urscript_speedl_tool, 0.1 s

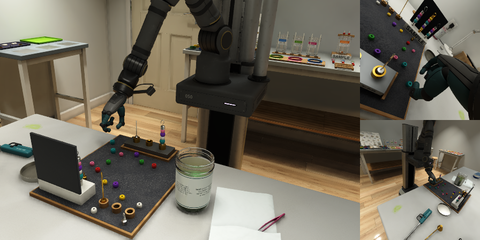R -189 402 823, -3 100 -4, -58 -5 -81, 13, tips 14 21 91, 14 58 91, 5 37 62. Base. Camera 1201, 2 40 92, 100 -4 0

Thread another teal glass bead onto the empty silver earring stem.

speedl(in_tool([-0.004, 0.002, 0.009, 0.00, 0.00, 0.00]), a=5)
rq_move(212)
set_thumb([0.000, 0.000, 0.000])
set_index([0.000, 0.000, 0.000])
set_middle([0.000, 0.000, 0.000])
set_base([0.000, 0.000, 0.00])
